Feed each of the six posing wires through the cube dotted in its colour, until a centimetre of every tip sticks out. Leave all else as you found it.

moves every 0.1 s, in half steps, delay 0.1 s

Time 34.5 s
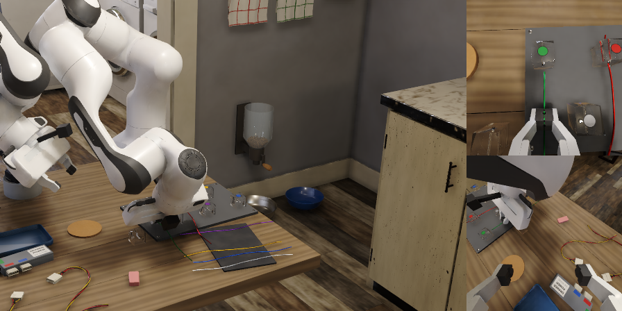C523 R416687647575564485480500402080e315579694 L463727678468578554586500552001e404616711

hold
hold
hold
hold
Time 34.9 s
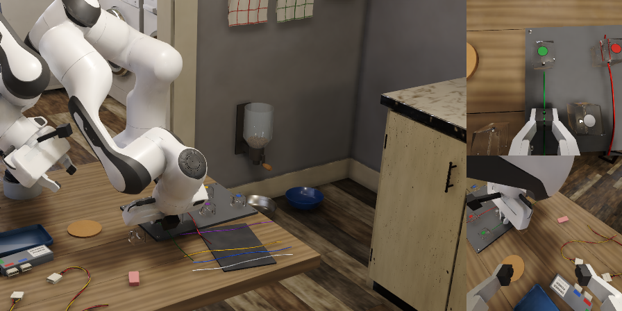C523 R416687647575564485480500402080e315579694 L463727678468578554586500552001e404616711

hold
hold
L500500500500498500500
L500500502500494502500
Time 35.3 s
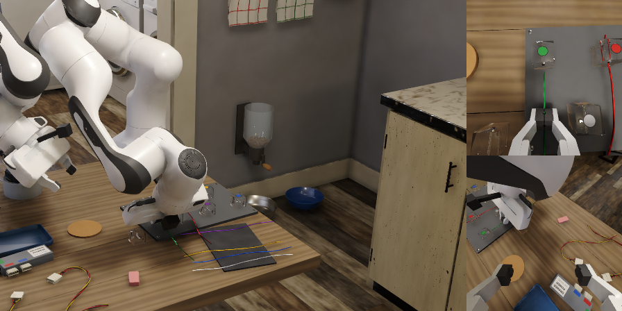C523 R416687647575564485480500402080e315579694 L463727678468578554586500552001e404616711

L498500506500492502500
L498500508500494500500
L496500508502496500500
L496498508
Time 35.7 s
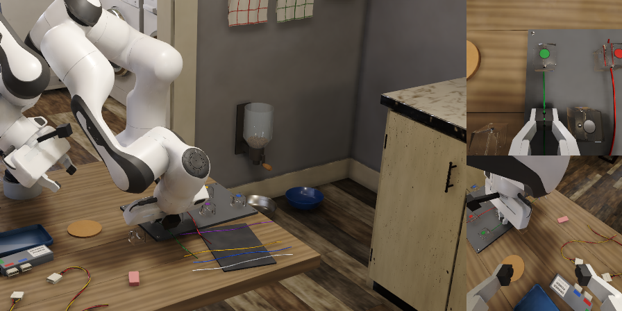C523 R416687647575564485480500402080e315579694 L463727679465578552583500555001e404615711

L494500510e492500506
L494500508e490502508
L494500508
L494500508
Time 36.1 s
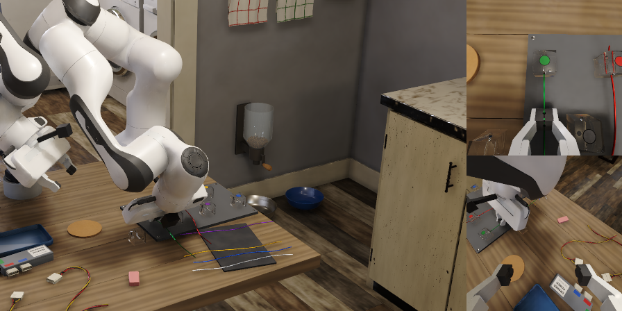C523 R416687647575564485480500402080e315579694 L461727681464577553583500556001e403615712

L494500510
L494500510
L494500508
L494500508
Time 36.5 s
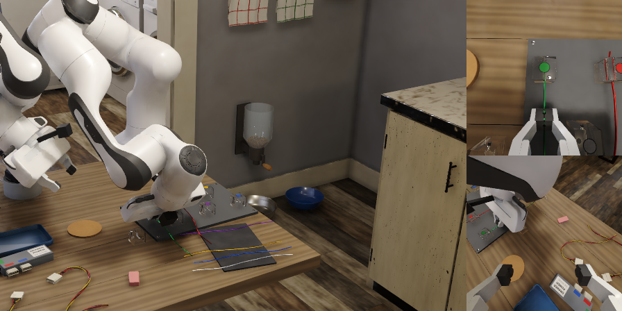C523 R416687647575564485480500402080e315579694 L460727683464577553583500556001e402614713

L496500508
L496500508
L494500510
L494500510
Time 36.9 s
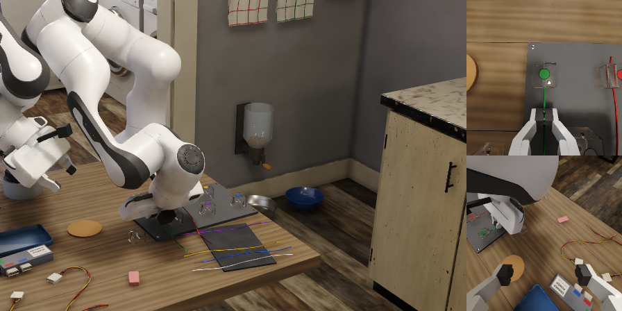C523 R416687647575564485480500402080e315579694 L459727685464577553583500556001e401613714

L494500508
L494500508
L494502508502500502500
L494502508
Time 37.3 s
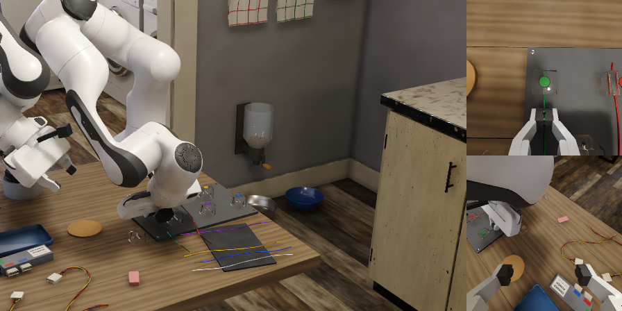C523 R416687647575564485480500402080e315579694 L457727687464577553583500556001e401612716

L494500508e492504504
L496500508
L498500506
hold
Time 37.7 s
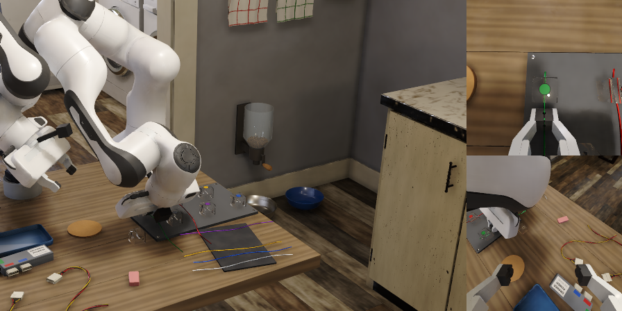C523 R416687647575564485480500402080e315579694 L456727689464576553583500556001e399613716

L498500500502500500514
L500498500
hold
hold
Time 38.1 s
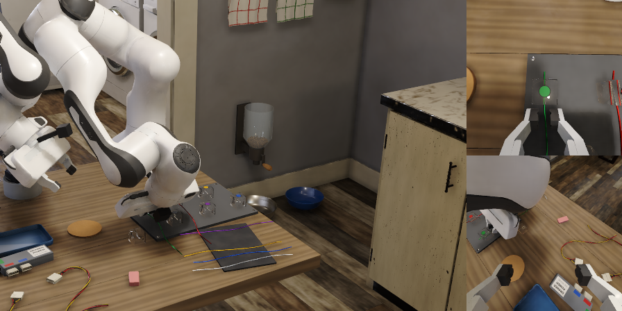C523 R416687647575564485480500402080e315579694 L456727689464576554583500556015e399613716

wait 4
L500494500
L500488500
L504482496498496500500
L512478490498492500500
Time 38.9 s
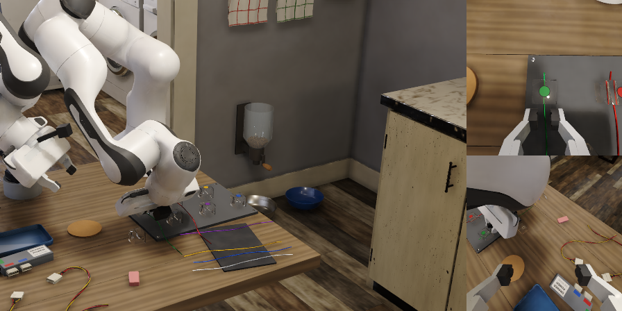C523 R416687647575564485480500402080e315579694 L456726689464576554583500556015e400612717

L520476482498484500500
L526478474498474498500
L536484466496468496500e526502478
L541490463496464496500e528508472
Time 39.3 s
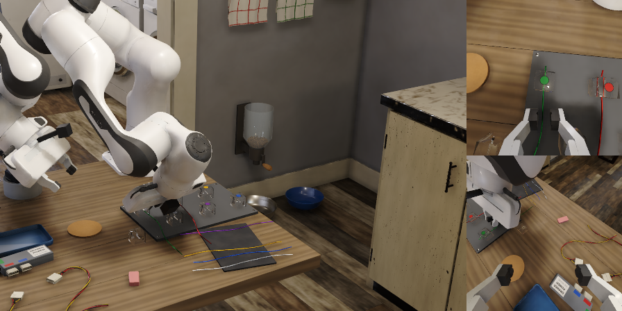C523 R416687647575564485480500402080e315579694 L460721685458577547575500566015e404609716

L543496461496462496500e534508470
L543498459496464496493e536506472
L543500461496464496500e534508474
L543502461496462496500e532508476
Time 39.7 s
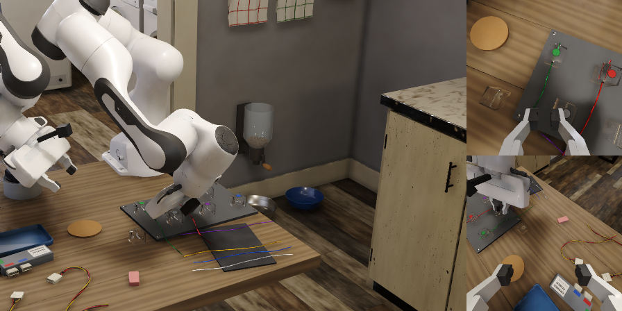C523 R416687647575564485480500402080e315579694 L469719676450580532553500585015e410610710

L543502463498462496500e530510478
L543502461498464496500e528508480
L543502461496464494500e526508482
L545502461498462494500e524508484
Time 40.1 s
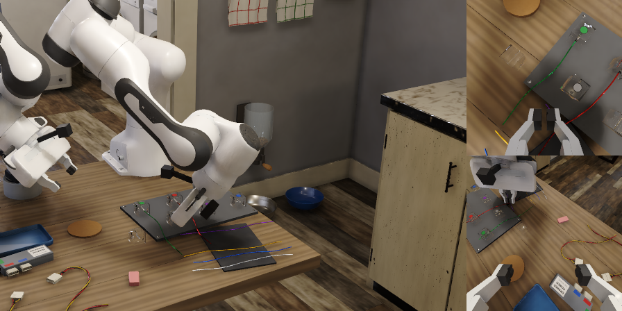C523 R416687647575564485480500402080e315579694 L479720667445582516527500596006e417613705

L545502461498462494500e522510486
L543504461498464494500
L539510463498466494500
L536518466500470494500
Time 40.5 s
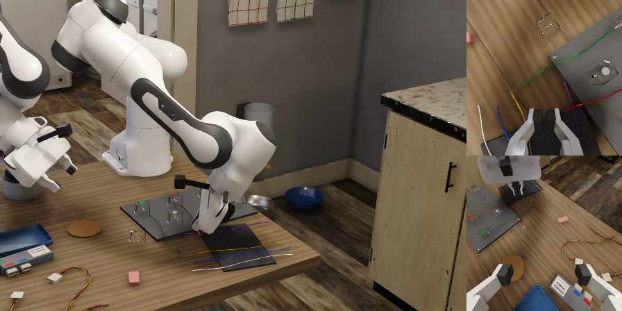C523 R416687647575564485480500402080e315579694 L489720658447585499498500600006e423615701

L528526474500476496500
L520528480498482498500e510524486
L514524488498488498500
L506518492500494498500
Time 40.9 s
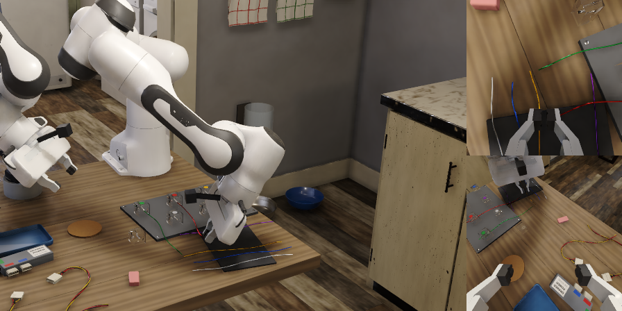C523 R416687647575564485480500402080e315579694 L495725652450586489479500598006e427619698

L504508496
hold
hold
hold
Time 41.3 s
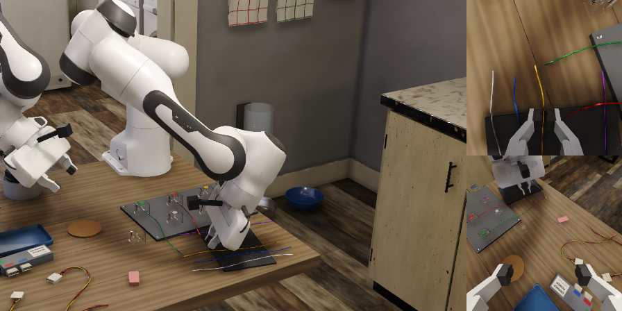C523 R416687647575564485480500402080e315579694 L497727651451586488476500597006e427621697

hold
L496506500
L492512498
L492518498
L494518498500498500500
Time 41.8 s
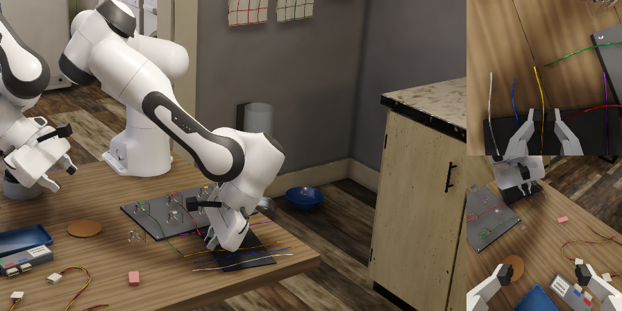C523 R416687647575564485480500402080e315579694 L496729651451586488476500597006e427621697

L498514498
L500506498
L500502500
L498502500500500500497
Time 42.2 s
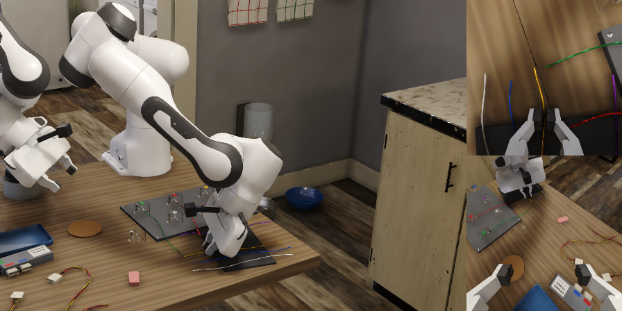C523 R416687647575564485480500402080e315579694 L495732651451586488475500597006e427622697

hold
L498500500
hold
L498498500
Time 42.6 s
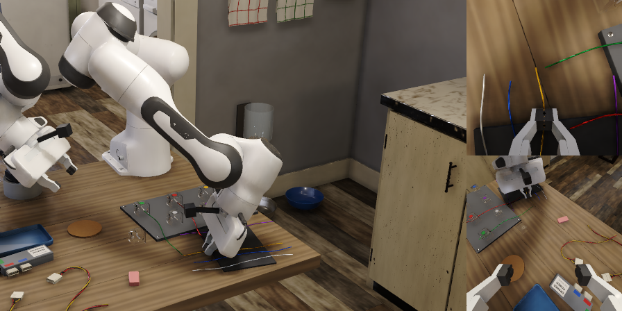C523 R416687647575564485480500402080e315579694 L495732651451586488475500597001e427623697

L500490500
L500480500
L500466500e492484508
L500456500e488480512
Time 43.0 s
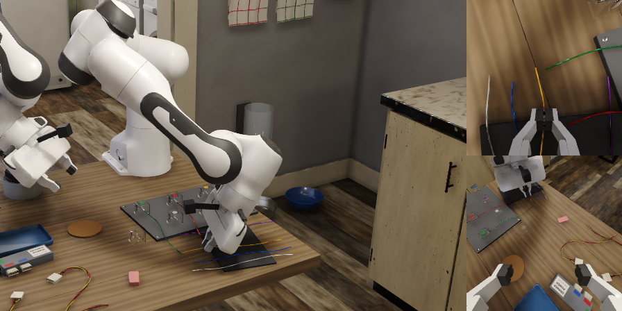C523 R416687647575564485480500402080e315579694 L494729651451586488475500597001e427621697

L500462500
L502474500
L500488500
hold
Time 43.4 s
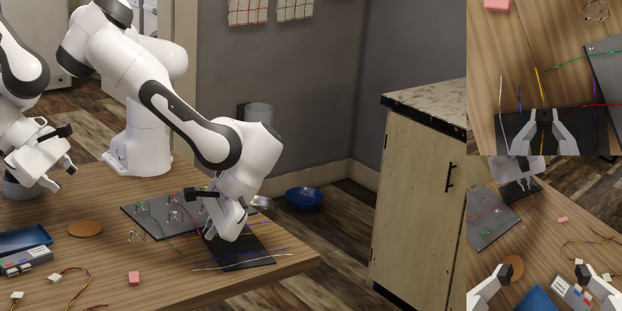C523 R416687647575564485480500402080e315579694 L495721651451587488475500597001e425617700

hold
hold
L502500506500504500500
L502500512500510500500
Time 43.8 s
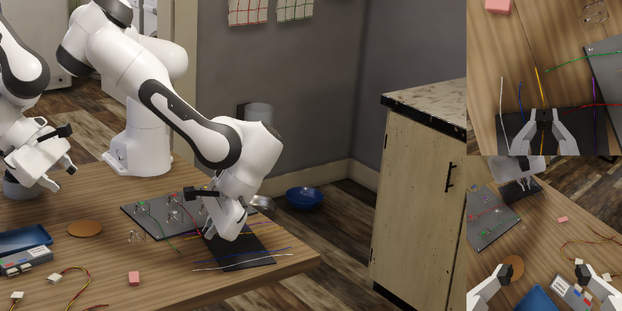C523 R416687647575564485480500402080e315579694 L495721651451586488476500597001e425617700

L504496522500516500500
L506496532500524500500
L507496542500530498500e498502500
L507496546500534498500e494504500
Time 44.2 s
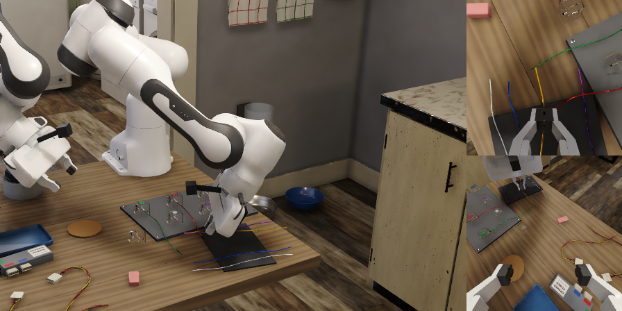C523 R416687647575564485480500402080e315579694 L496721657450587495491500600001e426616700

L507496548500536500500e496502500
L509496550502536500500
L509498550502536500500
L509500548500536498500
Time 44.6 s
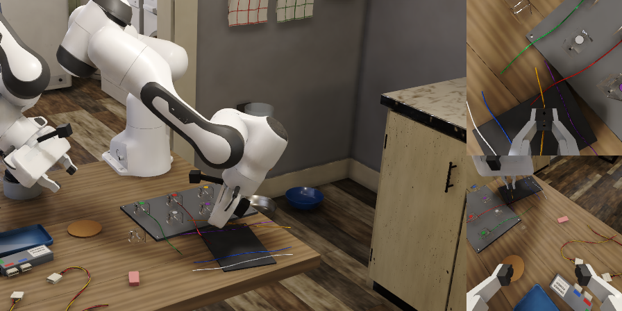C523 R416687647575564485480500402080e315579694 L497720668451587509519500598001e425616700

L509502546500536498500
L509502546502536500500e488508500
L511502548502534500500e486510500
L509502548500534498500e484504504
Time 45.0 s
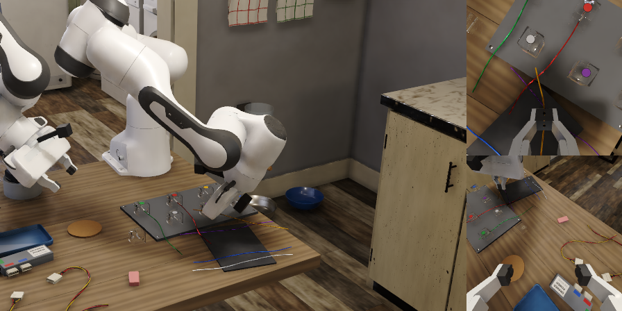C523 R416687647575564485480500402080e315579694 L500720678456587522545501589001e423616700

L509502548500536498500e482502506
L511502548500536498500e482504506
L511502548502536498500
L509500546502536498500
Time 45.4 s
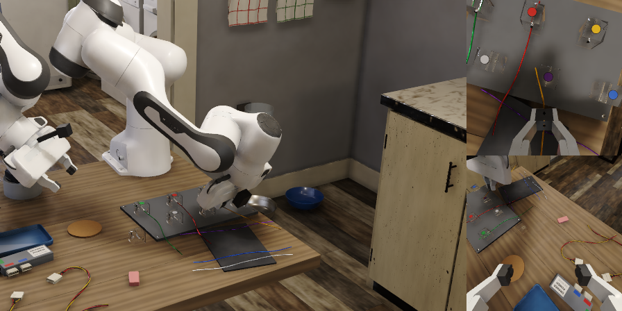C523 R416687647575564485480500402080e315579694 L502720689465588532568501573001e420617701

L509502544500534500500
L509506542500530500500
L507514538500526498500e482512504
L504522532500522498500e482518500
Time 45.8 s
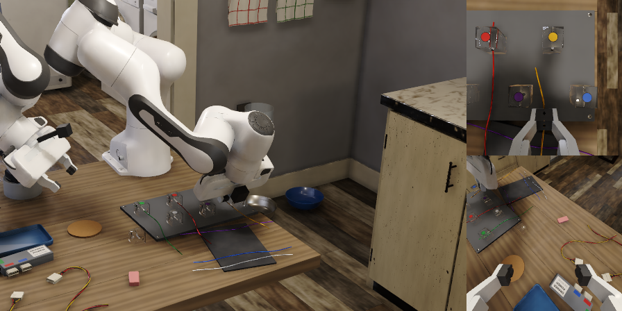C523 R416687647575564485480500402080e315579694 L504721699474588540584501554001e417617703

L502526524500514498500
L500524516500508498500
L500518508500504500500
L500512504500502500500
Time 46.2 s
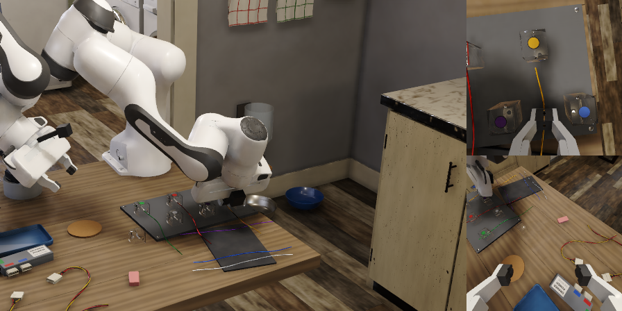C523 R416687647575564485480500402080e315579694 L504727704479588542590500544001e414620703

hold
hold
L500500500
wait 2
L498500502
L496498504
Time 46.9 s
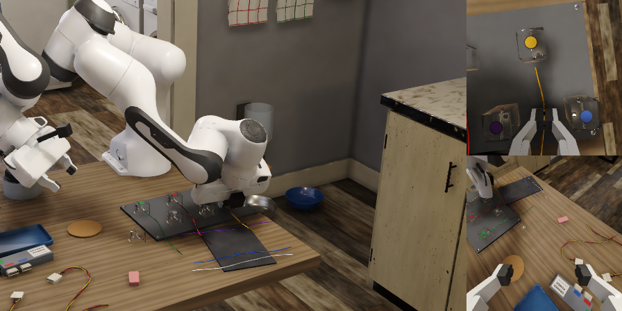C523 R416687647575564485480500402080e315579694 L505728704479588542590500544001e414620702

L496498504
L496498508
L494498510
L494498508
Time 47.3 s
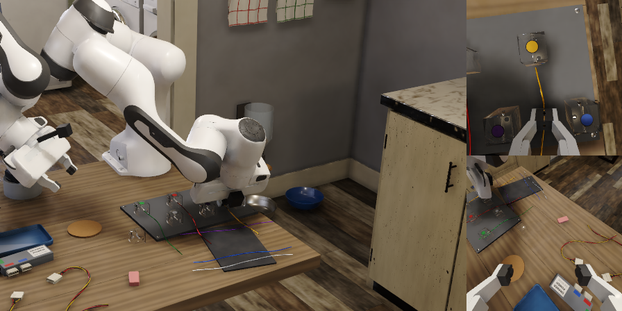C523 R416687647575564485480500402080e315579694 L504728705479588542590500544001e414620703

L494500508
L494500510
L494500508
L494500508500502500500
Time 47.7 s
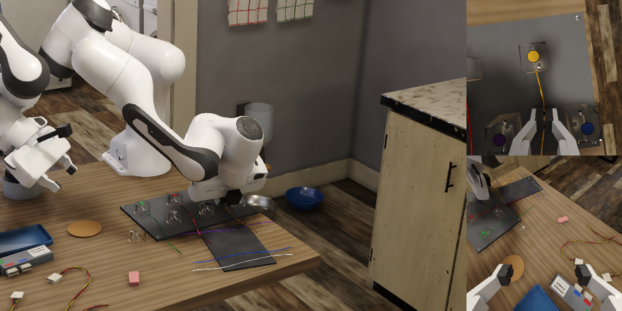C523 R416687647575564485480500402080e315579694 L502727707479588542590500544001e413619704

L492500508e488504504
L492500508500504500500
L494500508
L494500508500504500500
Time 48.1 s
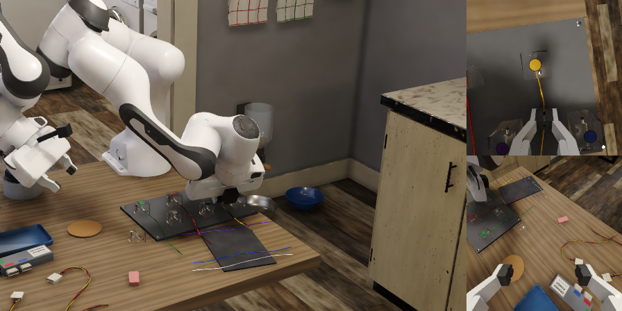C523 R416687647575564485480500402080e315579694 L501727709480588542591500542001e410619705

L492500506500504500500
L490500506500504500500
L492500508500504500500
L494500510500504500500
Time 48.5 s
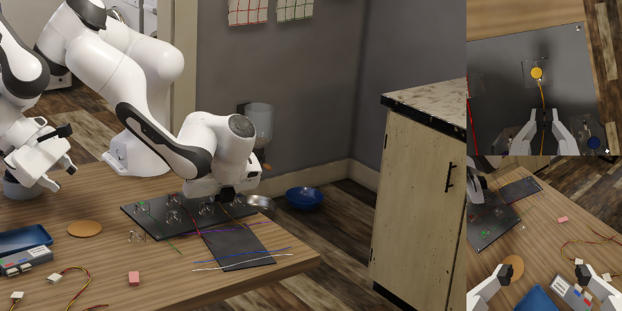C523 R416687647575564485480500402080e315579694 L499727711481588543592500540001e409618707

L494500508
L492500508
L494500508502502500500
L494500508
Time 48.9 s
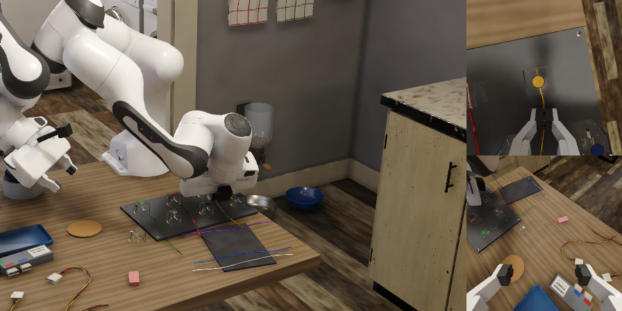C523 R416687647575564485480500402080e315579694 L497727713482588543592500538001e407617708

L494500508500500500500
L496500508
L498500506
hold
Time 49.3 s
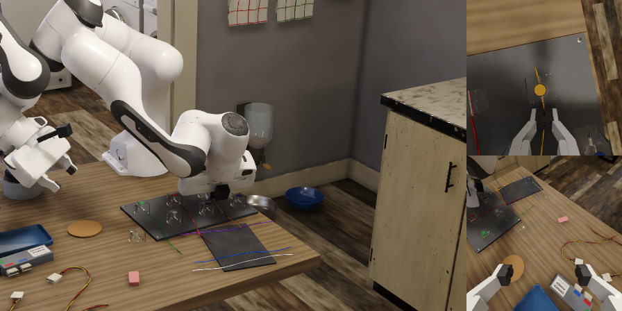C523 R416687647575564485480500402080e315579694 L496727714482588544593500537001e406617709

L500500500500498500514
hold
L500498500500500500500
hold
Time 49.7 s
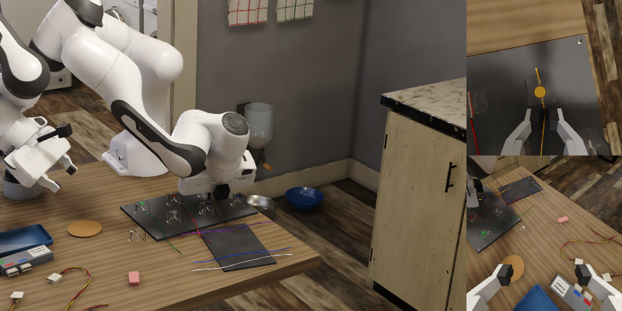C523 R416687647575564485480500402080e315579694 L496727715482588543592500538014e406617709

hold
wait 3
L500496500
L500490500
L502484496500504500500e492498508
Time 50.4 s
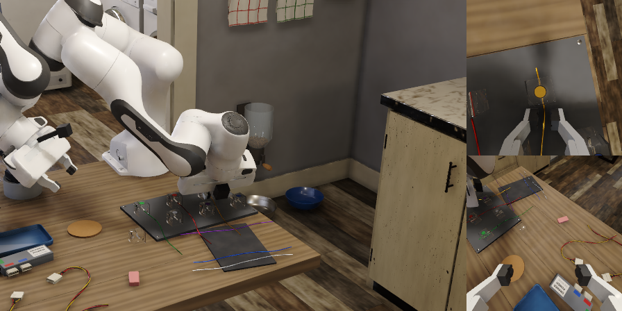C523 R416687647575564485480500402080e315579694 L496727715482588544593500538014e406616709

L504480494500510500500e490498508
L510480488500516500500e492498506
L516484484502524500500
L520490478502530500500
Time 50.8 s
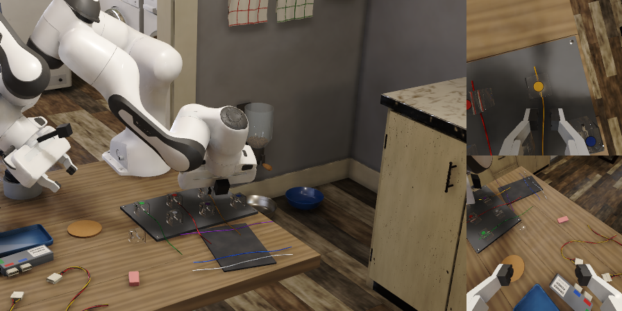C523 R416687647575564485480500402080e315579694 L497723713485588544595500531014e404616711

L522496476500534500500
L524500474500536500500
L524500474502536500493e494514498
L524500474502538498500e492516498
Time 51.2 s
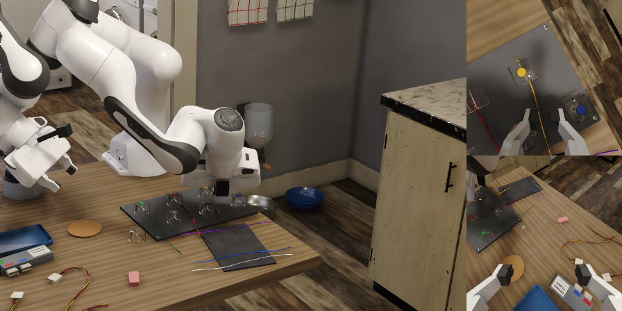C523 R416687647575564485480500402080e315579694 L502721708497588547600501506014e404616711

L524502472500538498500e494512498
L524502474500536500500e496508498
L524500474500536500500
L524500472500536498500
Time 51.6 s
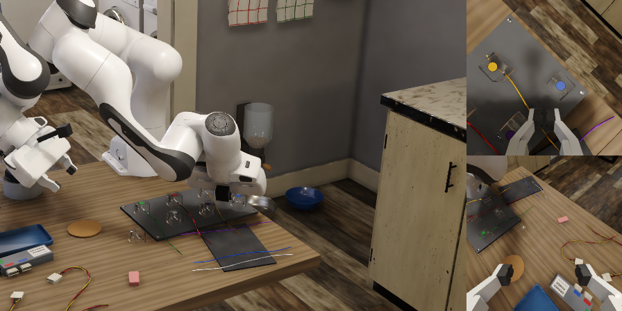C523 R416687647575564485480500402080e315579694 L508722702511587547597501477005e403619710

L522502472500536498500
L522502474500536498500e500506498
L524500474500536498500e500506496
L524502472500536498500e504504496
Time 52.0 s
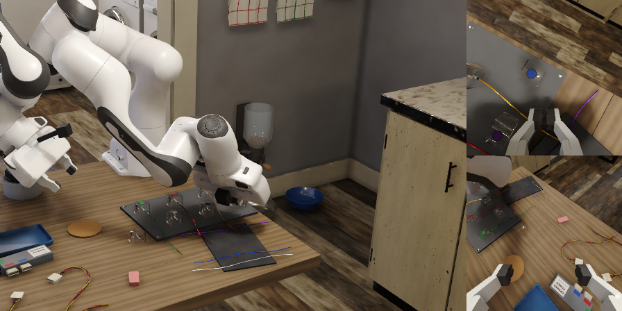C523 R416687647575564485480500402080e315579694 L513722696524587543587500450005e403620709

L522502472500536500500e508500494
L522506472500536500500
L522512474500534498500
L518516478500530498500
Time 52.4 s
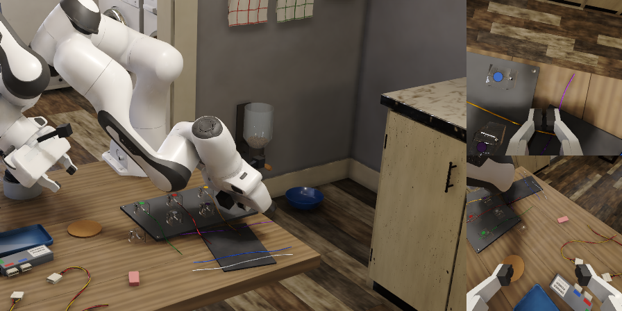C523 R416687647575564485480500402080e315579694 L518723690535587535569501428005e405620708

L514520482498524500500
L510518488498516500500
L506514492500510500500
L502508496
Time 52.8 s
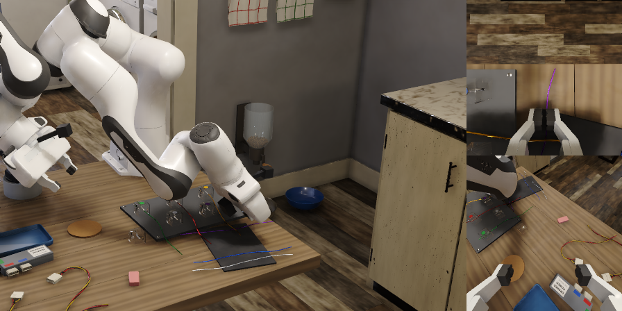C523 R416687647575564485480500402080e315579694 L522726686542587527554500416005e410620705

hold
hold
hold
hold
L504506502
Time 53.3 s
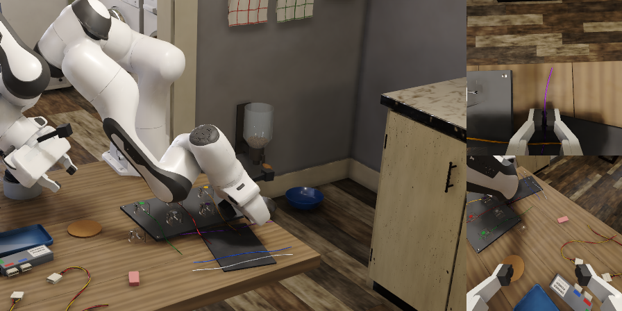C523 R416687647575564485480500402080e315579694 L522727685542587527553500415005e411620704

L506512504
L506516504e504514492
L506516502
L504512502
